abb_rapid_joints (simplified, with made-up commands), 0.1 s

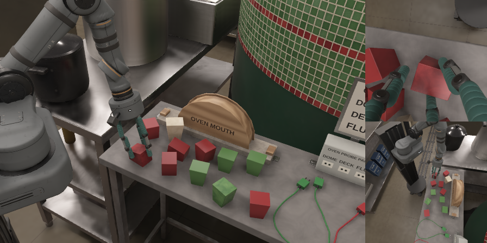R joints -84 80 41 130 -88 21 -3, 399 82 48, 12 -31 -94, -98 11 -16, 57. Torso joints 935. Base. Camera 95 -693 819, 40 68 -62, 87 -49 3
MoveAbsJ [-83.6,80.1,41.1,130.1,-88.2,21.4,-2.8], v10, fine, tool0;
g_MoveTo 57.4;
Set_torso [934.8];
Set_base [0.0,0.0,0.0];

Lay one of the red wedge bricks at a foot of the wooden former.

MoveAbsJ [-82.2,78.6,39.5,131.3,-86.9,21.5,-4.1], v80, fine, tool0;
g_MoveTo 46.0;
Set_base [-0.1,0.0,0.0];
